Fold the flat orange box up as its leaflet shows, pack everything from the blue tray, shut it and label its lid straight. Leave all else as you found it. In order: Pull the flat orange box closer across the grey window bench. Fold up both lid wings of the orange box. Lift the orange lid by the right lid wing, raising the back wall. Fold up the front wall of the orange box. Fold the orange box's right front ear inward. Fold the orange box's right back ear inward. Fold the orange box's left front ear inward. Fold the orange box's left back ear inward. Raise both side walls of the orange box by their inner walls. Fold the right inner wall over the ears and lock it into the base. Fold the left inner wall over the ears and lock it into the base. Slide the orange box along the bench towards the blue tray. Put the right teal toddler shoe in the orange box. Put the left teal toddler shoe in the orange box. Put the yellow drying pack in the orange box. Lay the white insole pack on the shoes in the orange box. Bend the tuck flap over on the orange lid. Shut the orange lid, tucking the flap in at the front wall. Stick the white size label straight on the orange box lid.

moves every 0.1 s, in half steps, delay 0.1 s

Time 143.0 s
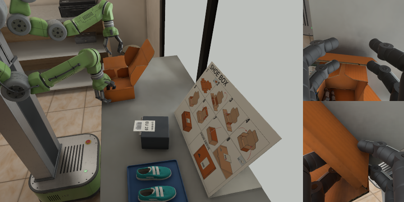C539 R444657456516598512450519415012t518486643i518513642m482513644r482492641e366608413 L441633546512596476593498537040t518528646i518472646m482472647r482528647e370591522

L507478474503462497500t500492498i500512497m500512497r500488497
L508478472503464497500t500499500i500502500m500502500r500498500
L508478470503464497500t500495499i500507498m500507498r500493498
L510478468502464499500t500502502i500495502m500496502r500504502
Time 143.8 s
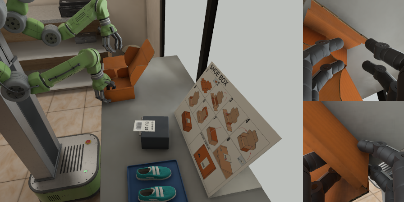C539 R444657456517598512450519415012t518486643i518513642m482513644r482492641e366608413 L445624533522597491560494580028t518523646i518479646m482479646r482522646e365595517

L513492450495464507500t500492498i500509497m500510497r500490497
L514496444492466509500t500499501i500498502m500498502r500502502
L511502439489468512500t500496499i500505499m500505499r500495499
L513504437486468512500t500490496i500515494m500515494r500485494
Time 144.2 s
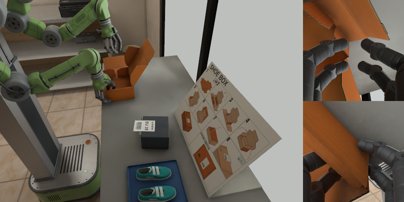C539 R444657456517598512450519415012t518486643i518513642m482512644r482492641e366608413 L448623523519598494537498593015t518516645i518486645m482486645r482514645e367596515

L513504434486468512500t500497501i500502501m500501501r500499501
Rm499482493 L515506433486468512500t500498500i500503500m500503500r500497500
L515508430485470513500t500505503i500493504m500494504r500506504
L520510421486472514500t500501500i500498501m500499501r500502501
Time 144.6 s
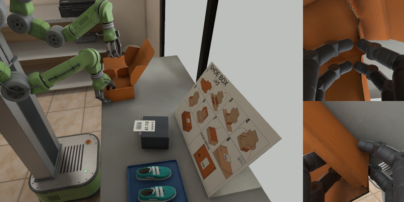C539 R444657456517598512450519415012t518486643i518513642m482512644r482492641e366608413 L450624508513599489513510599006t518512645i518491645m482490645r482510645e373596514

L525512411487472513500t500494498i500507497m500508497r500493497
Re495492497 L530516405489478509500t500499501i500500501m500501501r500499501
L533520402490484506500t500499500i500501500m500502500r500498500
L534520404491488505500t500493497i500511496m500512495r500488495
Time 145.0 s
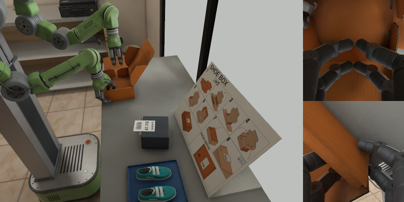C539 R444657456517598512450519415012t518486643i518513642m482513644r482493641e366607413 L456627490506598482492518598001t518510645i518493644m482493644r482508644e382598510

L537520404492490506500t500497501i500501502m500502501r500498501
L537522404494490505500i500500502m500501502r500499502
L534524409493490504500t500499502i500500503m500502502r500499502
L524530438493492501500t500495500i500503500m500503500r500496500
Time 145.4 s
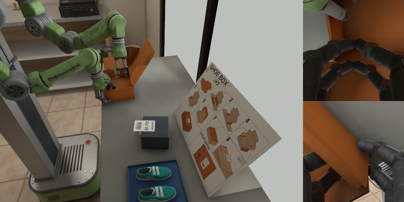C539 R444657456516598512450519415012t518486643i518513642m482513644r482493641e366606413 L463632469502598478482522596000t518509646i518493646m482493646r482508646e394600502

L513534471t500493497i500509496m500510495r500490495
L501524492t500484492i500522487m500523487r500477487
Lt500490495i500515492m500516492r500484492e488474505
Lt500497499i500506498m500506498r500494498e491470505
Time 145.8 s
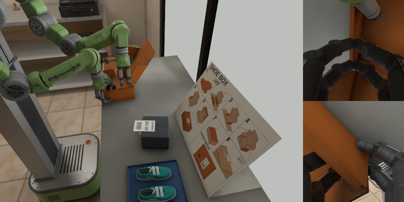C539 R444657456516598512450519415012t518486643i518513642m482513644r482492641e366606413 L467638460502597476479524595000t518506646i518495646m482495646r482506646e396602499

Lt500498499i500504499r500495498
L500502500m500505498
L502506499
L500512497
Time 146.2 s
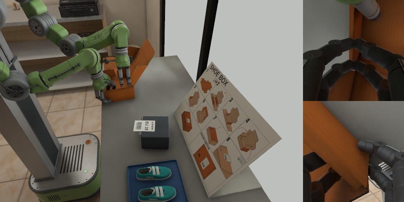C539 R444657456516598512450519415012t518485643i518513642m482513644r482492641e366606413 L467638460503597476479524595000t518507647i518494647m482494647r482506647e396602499

L500514497r500495497
L499516498t500497498
L497518500m500505497
L497522503r500495498
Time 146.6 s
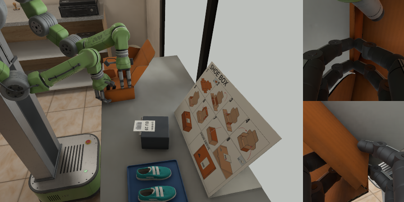C539 R444657456516598512450519415012t518485643i518513642m482513644r482492641e366606413 L467641460503597475479525595000t518507647i518494647m482494647r482507646e396603499

L497524503
L498528504t500496498i500509496m500509496r500492497
hold
Lt500496499
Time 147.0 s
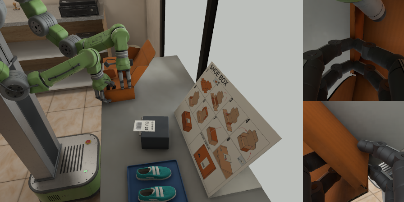C539 R444657456517598512451519415012t518485643i518513642m482512644r482492641e366606413 L467642459504597475479526594000t518505645i518494646m482494646r482505645e396603499

Lm500510497
hold
Rt501510495i499478487m499486495r499519489
Rt501506497i499483491m499491497r499514493 Lt500497499i500510496m500511497r500491497
Rt501503499i499487494m499495499r499510496
R498508501t500501499i499491495m499497499r499507497
Rt500499500i499494497m499499500r499505498
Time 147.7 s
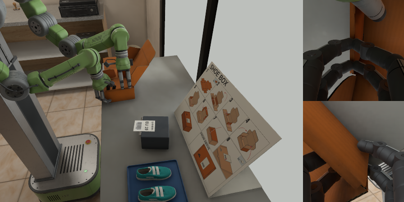C539 R444657456517598512451519415013t518484643i518513642m482512644r482492641e366606413 L467642459505597474479526594000t518503645i518494646m482494646r482505646e395604499

Rt500499500i499496498m499501500r499504498 L497528503502500506500
Rt501498501i499498499m500502501r499503499
Ri499499500r499504499
Rt500498501i499499500r499504499
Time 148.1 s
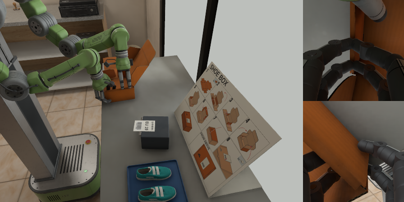C539 R444657456517598513451520415015t519482644i518514642m482514644r482491641e366607413 L467642459504597475479526594000t518502645i518494647m482494646r482505646e396604499

Ri499500500r499503499
Ri499500500m500501500r499502499
Ri499500500r499502500
Ri499501501r499501500
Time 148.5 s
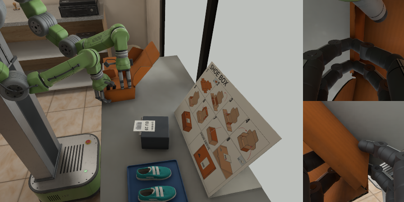C539 R444657456517598513451520415018t518481644i518514642m482515645r482491641e365607413 L467642459504597475479526594000t518502645i518494647m482494646r482505646e395604499

Rt500503499i499497499m500497499r499505498
Rt500508497i499489496m500489496r499513494
R499506498t500509497m500488496r499514494
Rt500512496i499484494m500485495r499518492
Rr499518492
Ri499484494r499518492
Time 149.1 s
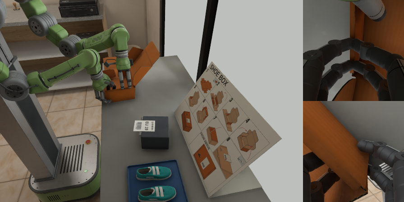C539 R444657456517598513451520415013t518485643i518513642m482513644r482492641e365607413 L467642459504597474479526594000t518503645i518494647m482494646r482505646e395604499

Rr499518491
Ri499484493r499518491 L498524504
Ri499484493r499518491 L498508504
Ri499484493r499518491 L498494504504500505500
L498488504508500504500t500497499i500512495m500512495r500491497
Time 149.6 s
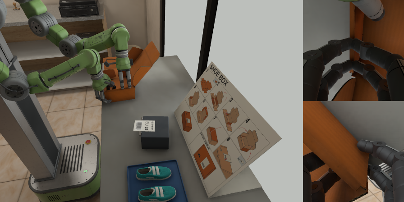C539 R444657456517598513450519415012t518485644i518513643m482513645r482492642e365607413 L467641459503597475479525595000t518503645i518493647m482494647r482504646e396603499

L500486503514500504500t500496499i500512495m500513494r500489496
L501488502517500504500t500494498i500513494m500514493r500488495
Rt501510496i499484493m500485494r499517492 L501494502515500503500t500493497i500515493m500515493r500487494
L498506501510500502500t500492496i500516492m500515492r500486493
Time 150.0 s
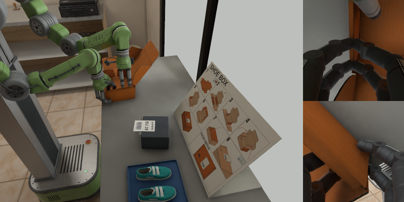C539 R444657456517598512451519415012t518485644i518513643m482513645r482493642e365607413 L468639460500599485478515596000t518504646i518494647m482495647r482504646e398600497

L498514501t500491496i500517492m500516492
L497520503t500490495i500518491m500518491r500484492
L497526505t500495497i500512494m500512494r500491495
L495534507t500498499i500506497m500507497r500496498
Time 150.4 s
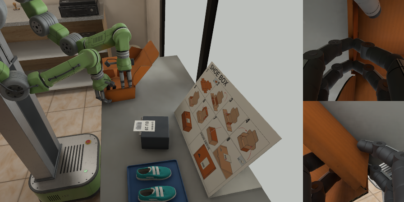C539 R444657456517598513451519415012t518484644i518513643m482513645r482493642e365606413 L468640460501599487479513597000t518504646i518494647m482494647r482505647e399600496

L496538508t500499499m500506498
L495538509
Lm500505499
Lt500498499i500505499
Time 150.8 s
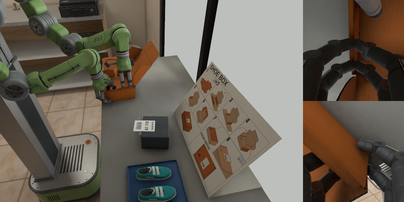C539 R444657456517598513451520415012t518484644i518512643m482512645r482493642e366606413 L468641460502599486479514597000t518506646i518494646m482495645r482507647e399600496

Rt501511495i499485493m499486494r499518491 Lr500495497
Rt501516493i499479490m499480490r499523487 L495530509i500505499m500504499
Rt501520490i499474485m499474486r499528482 L495510507
Ri499473485r499529482 L493486511503502503500t500499499i500505499r500496498
Ri499473485m499473485r499528482 L488466526501510502500t500501500i500503499m500502500r500499499
Ri499473485r499528482 L481454539502520499500t500506500i500496499m500495500r500505500
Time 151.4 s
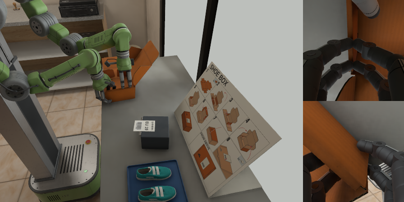C539 R444657456517598512451519415012t518485644i518513643m482513645r482493642e365607413 L467640461500599487479513597000t518506646i518493647m482494646r482506646e399600496

Ri499473484r499528482 L476466546502528499500t500508501i500492500m500491501r500509501
Ri499473484r499528482 L473482546502536499500t500506500i500493500r500507500
L474492547502538499500t500506501i500492501m500492501r500508501
L473494549502538499500t500504500i500495500m500495500r500505500
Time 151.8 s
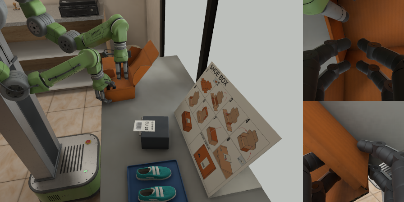C539 R444657456517598512451519415012t518485644i518513643m482512645r482493642e365606413 L463633470499599487498513599010t518513646i518488647m482487647r482513647e395597500

L472492547503538500500t500506500i500494500m500494500r500506500
L473492546503540500500t500504500m500496500
L474494547502540499500t500505500i500495500m500495500r500505500
L475496545502538499500i500496500
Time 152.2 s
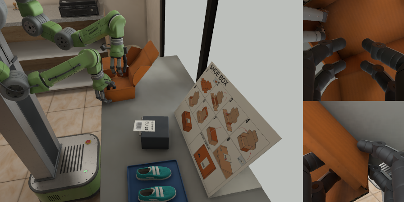C539 R444657456517598512451519415012t518485644i518513643m482512645r482493642e365606413 L458632480497599489526511596022t518519646i518481647m482481647r482519647e389595505

L476496543500536497500t500505500i500495500m500495500r500505500
L479498544500538497500t500503500m500497500r500503500
L482502544500538497500t500505500i500495500m500495500r500505500
L485504541502538496500t500503500m500497500r500503500
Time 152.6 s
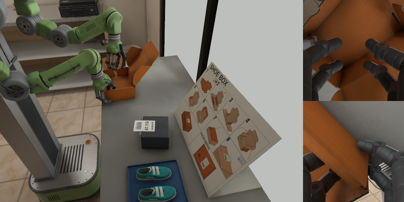C539 R444657456517598512451519415012t518485644i518513643m482512645r482493642e366606413 L453631490496599490552511585032t518524647i518476647m482476647r482524647e383592508

L486506540501538494500t500505500i500495500m500495500r500505500
L486508540501536494500t500503500m500497500r500503500
L486510540501536494500t500505500i500495500m500494500r500505500
L488510539499538493500t500503500i500497500m500497500r500503500
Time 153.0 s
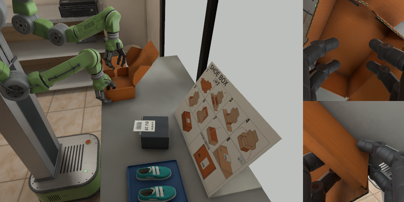C539 R444657456517598512451519415012t518485644i518513643m482512645r482493642e366606413 L450632499497600491574508567042t518529647i518471647m482471647r482529647e378592511

L491508539499538493500t500505500i500494500m500494500r500506500
Rt501520490i499473485m499473485r499528482 L491508539499536493500t500503500i500497500m500497500r500503500
Ri499473485m499473485r499528482 L489510537499536493500t500506500i500494500m500494500r500506500
Ri499473485m499473485r499528482 L488510539499538493500t500503500i500497500m500497500r500503500
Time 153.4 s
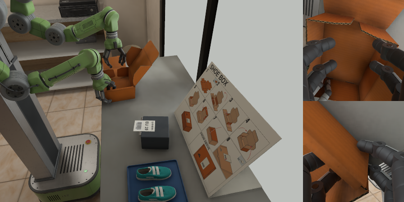C539 R444657456517598512451519415012t518485644i518513643m482512645r482493642e366606413 L448634507500600490590505544052t518534647i518466647m482466647r482534647e374592513

Ri499473485m499473485r499528483e496504498 L489510540499538493500t500506500i500494500m500494500r500506500e481484508
Ri499473485m499473485r499528483 L491508533501532494500t500504500e487490506
Ri499473485m499473485r499528482 L494504518500518497500
Ri499472485m499473485r499528483 L497502505
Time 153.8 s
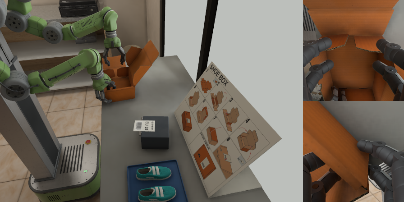C539 R444657456517598512451519415012t518485644i518513643m482513645r482493642e366607413 L446636515502599489598500518063t518540647i518461647m482461647r482539647e371591515

Ri499473485m499473485r499528483
Ri499472485m499473485r499528483
Ri499472485m499473485r499528483 L497504500500498500500t500501500i500499500m500499500r500501500
Ri499472485m499473485r499528483 L494516499500494500500
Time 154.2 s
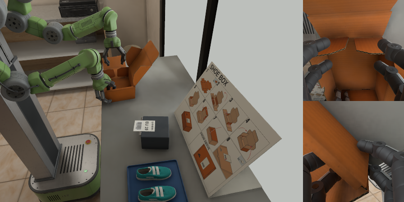C539 R444657456517598512451519415012t518485644i518513643m482513645r482493642e366607413 L446636516502599489599500516065t518541647i518460647m482460647r482540647e370591515

Ri499472485m499473485r499528483 L492526499500492500500
Ri499472485m499473485r499528483 L493526498500494500500
Ri499472485m499472485r499528483 L496520498500496500500t500499500i500501500m500501500r500499500
Ri499472485m499472485r499528483 L499512498t500493500i500510499m500510499r500490499
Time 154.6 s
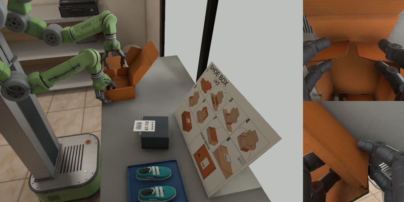C539 R444657456517598512451519415012t518485644i518513643m482513645r482493642e366607413 L445641516502599489598501520066t518541647i518459647m482459647r482541647e369594515

Ri499472485m499472485r499528483 L499508498t500486498i500520497m500520497r500480497
Ri499472485m499472485r499528483 L497512500t500477495i500532492m500534492r500467492
Ri499472485m499473485r499528483 L497512500500502500500t500478494i500528491m500532491r500470491
Ri499472485m499472485r499527483 L500506500t500505502i500490503m500491503r500510503
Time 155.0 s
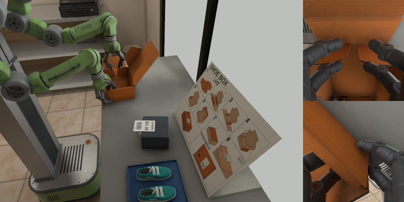C539 R444657456517598512451519415012t518485644i518513643m482513645r482493642e366607413 L445643515502599489598501521024t518523643i518483642m482482642r482517642e368595515

Ri499472484r499527482 L500504500m500480506
Ri499472484r499527482 Li500479506r500521506
Ri499472484r499528482 Lm500488502r500513502
Ri499472485m499472485r499528483 Lm500488502r500513502
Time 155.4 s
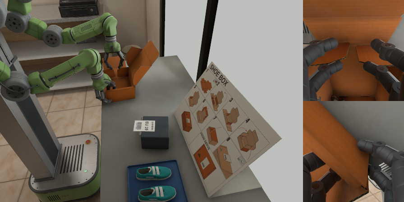C539 R444657456517598512451519415012t518485644i518513643m482513645r482493642e366607413 L445643516502599489598500520046t518532647i518469647m482476645r482524645e368595515

Ri499472485m499472485r499528483 Lm500487502r500514502
Ri499472484r499528482 Lm500486503r500514503
Ri499472484r499528482 Lm500486503r500515503
Ri499472484r499528482 Lm500486503r500515503
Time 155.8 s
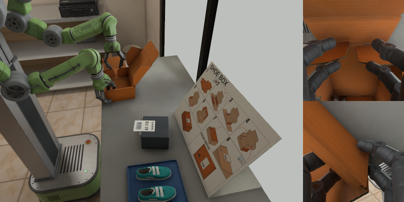C539 R444657456517598512451519415012t518485644i518513643m482513645r482493642e366607413 L445643516503599489598500520049t518532647i518468647m482472645r482527645e368595515

Ri499472484r499528482 Lm500485502r500515502
Ri499472484r499528482 Lm500485502r500516502
Ri499472484r499528482 Lm500484502r500516502
Ri499472484r499528482 Lr500517502
Ri499472484r499528482 L497502500m500483502r500518502
Ri499472484r499528482 L497490497497498500500m500482502
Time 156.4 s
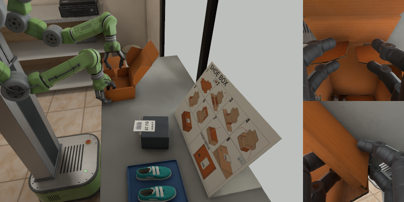C539 R444657456517598512451519415012t518485644i518513643m482513645r482493642e366607413 L445643516503599488598500520049t518532647i518468647m482471646r482529646e368595515

Ri499472484r499528482 L497488497494496499500t500503500i500497500m500481501r500519501
Ri499472485m499472485r499527483 L499492498r500505500
Ri499472485m499472485r499527483 Lt500505500i500495500m500500499r500495499
Ri499472484m499472484r499527482 Lm500509499r500491499
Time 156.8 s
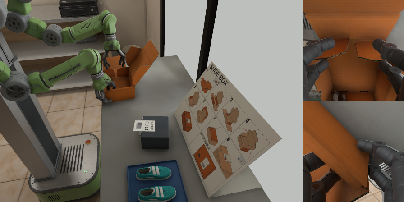C539 R444657456517598512451519415012t518485644i518513643m482513645r482494642e366607413 L445641515503599486598500521052t518534647i518466647m482452648r482548648e368594515

Ri499472484m499472484r499527482 L499500498t500505500i500495500m500508499r500495499
Ri499472485m499472485r499527483 Li500496500
Ri499472485m499472485r499527483 Lt500505500i500494500m500499500r500503500
Ri499472485m499472485r499527483 Li500496500m500498500
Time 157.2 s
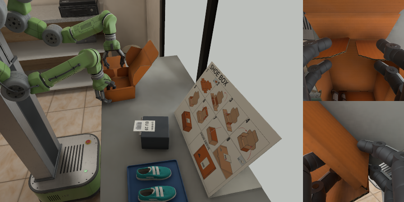C539 R444657456517598512451519415012t518485644i518513643m482513645r482494642e366607413 L445641515503599486598500521062t518539647i518461647m482459647r482540647e368594515

Ri499472484m499472484r499527482 Lr500502500
Ri499472484m499472484r499527482
Ri499472485m499472485r499527483 Lt500503500i500497500m500497500r500503500
Ri499472485m499472485r499527483
Ri499472485m499472485r499527483
Ri499472484m499472484r499527482
Ri499472484m499472484r498527482 Lt500503500i500497500m500497500r500503500
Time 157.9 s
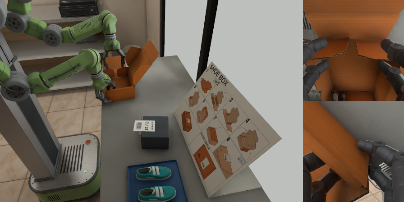C539 R444657456517598512451519415012t518485644i518513643m482513645r482494642e366607413 L445641515503599486598500521074t518545647i518455647m482455647r482545647e368594515

Ri499472485m499472485r498527483 L500502500i500497500m500497500
Ri499472485m499472485r498527483 Li500497500
Ri499472485m499472485r498527483
Ri499472484m499472484r498527482 Lt500503500i500497500m500497500r500503500
Ri499472484m499472484r498527482 Li500497500m500497500
Ri499472485m499472485r498527483
Ri499472485m499472485r498527483
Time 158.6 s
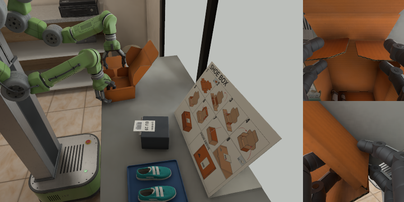C539 R444657456517598512451519415012t518485644i518513643m482513645r482494642e366607413 L445641515503599486598500521084t518550647i518450647m482451647r482550647e368595515

Ri499472485m499472485r498527483 Lt500503500i500497500m500496500r500503500
Ri499472485m499472485r498527483 Lm500497500
Ri499472485m499472485r498527483
Ri499472485m499472485r498527483 Lm500499500
Ri499472485m499472485r498527483 L497504500
Ri499472485m499472485r498527483 L499510498
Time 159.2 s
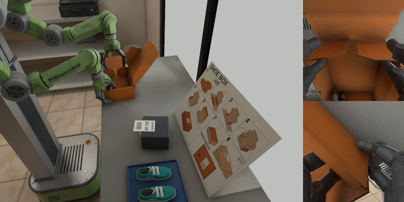C539 R444657456517598512451519415012t518485644i518513643m482513645r482494642e366607413 L445641515503599486598500521090t518553647i518447647m482447647r482552647e368595515

Ri499472485m499472485r498527483 L499516498
Ri499472484m499472484r498527482 L499520498r500501500
Ri499472484m499472484r498527482 L497522500
R497506500i499472485m499472485r498527483 L496522501
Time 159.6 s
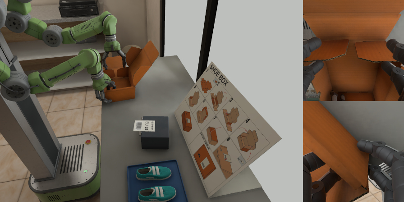C539 R444657456517598512451519415012t518485644i518513643m482513645r482493642e366607413 L445642515504599485598500521090t518553647i518447647m482446646r482552646e368595515

Ri499472485m499472485r498527483 Lt500497500i500503500m500505501r500497500
Ri499472485m499472485r498527483 L496522501t500493500i500509500m500512501r500490500
Ri499472484m499472484r498527482 Lt500486500i500520500m500522501r500479500
Ri499472484m499472484r498527482 L496522501t500477498i500532496m500537497r500464496
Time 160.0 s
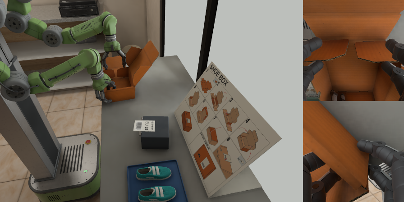C539 R444657456517598512451519415012t518485644i518513643m482513645r482493642e366607413 L445642515504599485598500521084t518550647i518450647m482446645r482552646e369595515

Ri499472484m499472484r498525484 Lt500479497i500529495m500538496r500464495
Ri499472485m499472485r498526484 L498520501t500508500i500488500m500502501r500508501
Ri499473485m499473485r498526484 L501514502t500514501i500479502m500489502r500520503
Ri499473484m499473485r498528482 L502502499502502499500t500502502i500491503m500494503r500512504
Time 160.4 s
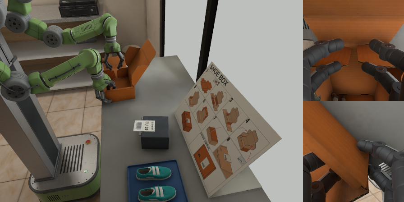C539 R444657456517598512451519415011t518485644i518513643m482512645r482493642e366607413 L445645515502599485598501521038t518531645i518477644m482474644r482521643e368596515

Ri499472484m499473485r498528482 L499502498t500496500i500499500m500500501r500504500
Ri499472484m499473485r498528482 Lt500501500i500498500m500497500r500504500
Ri499472484m499473485r498528482 L500500500t500503500i500497500m500497500r500503500
Ri499472484m499473485r498528482 Lr500502500
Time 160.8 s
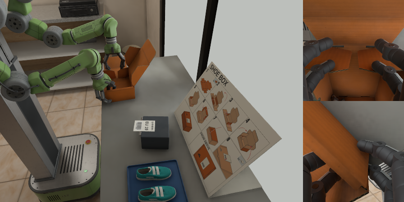C539 R444657456517598512451519415011t518485644i518513643m482512645r482493642e366607413 L445646515502599486598501521059t518538647i518463647m482463647r482537646e368596515

Ri499472484m499473485r498528482 Lt500499500
Ri499472484m499473485r498528482
Ri499472484m499473485r498528482
Ri499472484m499473485r498528482
Ri499472484m499473485r498528482
Ri499472484m499473485r498528482 L495490504t500498500i500503500m500503500r500497500
Ri499472484m499473485r498528482 L488474510t500491498i500513498m500513498r500487498
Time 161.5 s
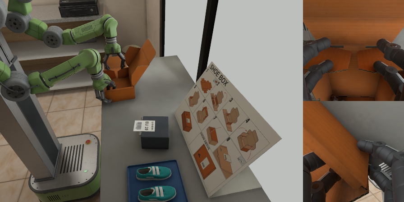C539 R444657456517598512451519415011t518485644i518513643m482512645r482493642e366607413 L445646515502599486598501521063t518539647i518460647m482461647r482539647e368596515

Ri499472484m499473485r498528482 L485456510t500484497i500523495m500523495r500477495
Ri499472484m499473485r498528482 L484442506502502499500t500474493i500535489m500535489r500465489
Ri499473484m499473485r498528482 L492440491503510500500t500500502i500498502m500498502r500502502
Ri499473484m499473485r498528482 L502454467504524502500t500507503i500488504e515480496
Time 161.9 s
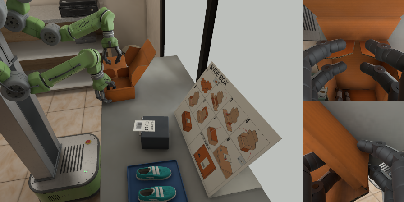C539 R444657456517598512451519415011t518485644i518513643m482512645r482493642e366607413 L442636517504599486598499519015t518518642i518487640m482488640r482512640e366593515

Ri499473484m499473485r498528482 L510472453506534501500t500511504i500483506m500483506r500517506
Ri499473484m499473485r498528482 L513484447506536498500
Ri499473484m499473485r498528482 L515492446504536499500
Ri499473484m499473485r498528482 L515494446504538499500
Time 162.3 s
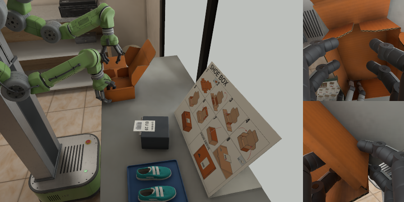C539 R444657456517598512451519415011t518485644i518513643m482513645r482493642e366607413 L444630507501599490600499495042t518529647i518471647m482472647r482528647e369589514

Ri499473484m499473485r498528482 L515492446506538498500
Ri499473484m499473485r498528482 L515492446506536498500
Ri499473484m499473485r498528482 L516494448506536498500t500499500i500501500
Ri499473484m499473485r498528482 L516494448504536499500
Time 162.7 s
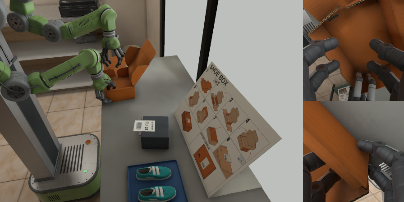C539 R444657456517598512451519415011t518485644i518513643m482513645r482493642e366607413 L448629496499600495595499468042t518529647i518471647m482471647r482529647e374587511

Ri499473485m499473485r498528482 L516496448503536497500
Ri499473485m499473485r498528482 L515496449502538496500
Ri499473485m499473485r498528482 L516500450499538496500m500501500r500499500
Ri499473484m499473485r498528482 L520500452495536494500
